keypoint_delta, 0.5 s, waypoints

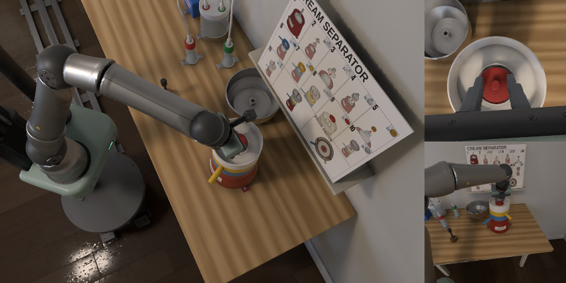R 66 905 336, 37 91 20, 47 1 -88, 34. Base. Camera 1934, -1 94 35, 100 1 0

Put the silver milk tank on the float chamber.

R485464544495500505503499510 B500500500
